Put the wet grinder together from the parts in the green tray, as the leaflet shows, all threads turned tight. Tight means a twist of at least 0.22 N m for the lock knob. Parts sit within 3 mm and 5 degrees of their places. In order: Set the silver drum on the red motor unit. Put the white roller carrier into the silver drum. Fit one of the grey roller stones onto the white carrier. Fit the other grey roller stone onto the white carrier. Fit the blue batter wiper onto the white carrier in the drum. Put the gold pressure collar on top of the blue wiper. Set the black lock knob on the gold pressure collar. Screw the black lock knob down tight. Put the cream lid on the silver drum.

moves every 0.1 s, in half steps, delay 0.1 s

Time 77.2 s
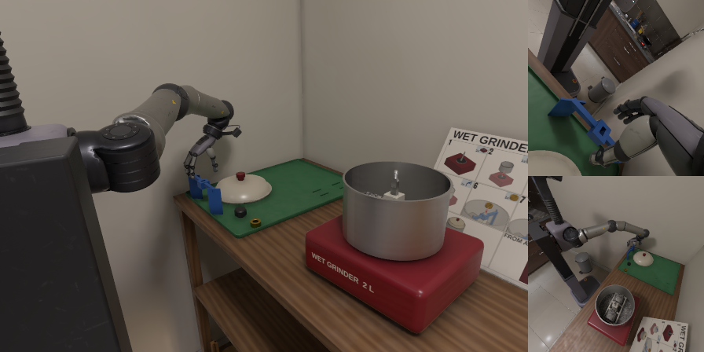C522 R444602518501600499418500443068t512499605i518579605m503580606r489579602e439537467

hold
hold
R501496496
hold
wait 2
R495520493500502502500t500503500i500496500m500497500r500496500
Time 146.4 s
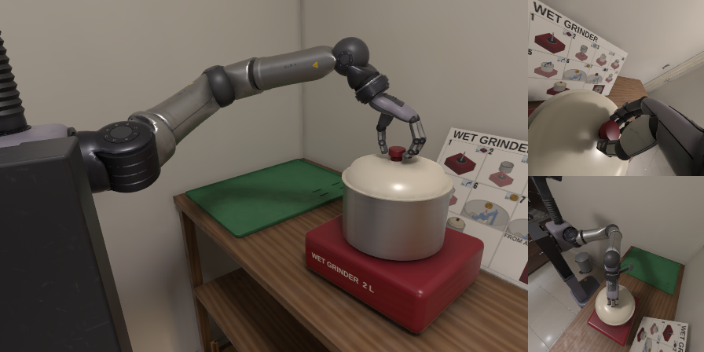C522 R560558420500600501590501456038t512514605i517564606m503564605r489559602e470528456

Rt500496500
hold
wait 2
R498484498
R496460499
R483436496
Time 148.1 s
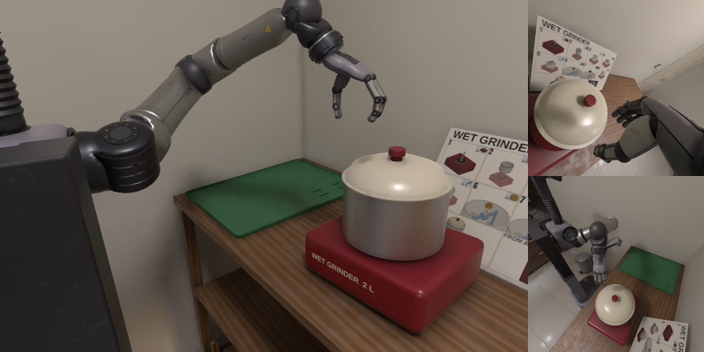C522 R538538416500600501590500456050t512508605i518571606m503571605r489571602e457521459

hold
hold
hold
hold
hold
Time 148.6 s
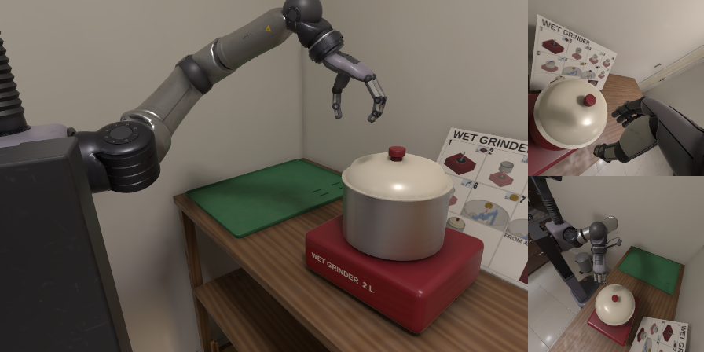C522 R538538416500600501590501456050t512508605i518571606m503571605r489571602e457521459

hold
hold
hold
hold
hold
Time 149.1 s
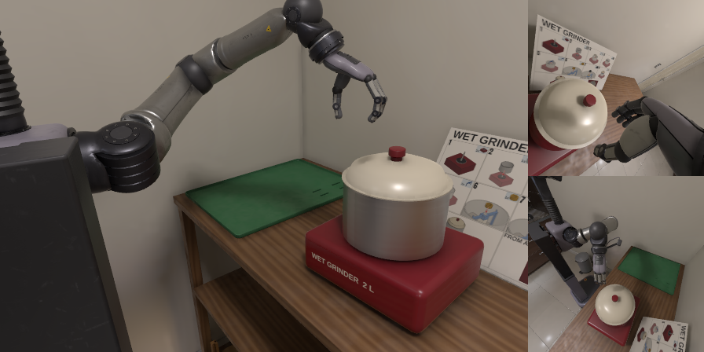C522 R538538416500600501590501456050t512508605i518571606m503571605r489571602e457521459

done
